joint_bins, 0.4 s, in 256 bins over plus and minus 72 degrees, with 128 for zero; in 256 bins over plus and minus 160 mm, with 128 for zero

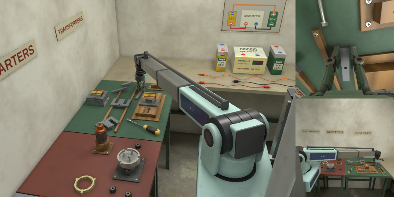R joints 60 81 253 285 1 -81 37, 549 -855 16, 2 0 -100, -99 13 -2, 18. Torso joints 701. Base. Camera 167 666 890, 19 -84 -51, -98 -20 -3

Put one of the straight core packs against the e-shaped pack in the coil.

128 129 127 127 128 127 128 0 128 128 128 128
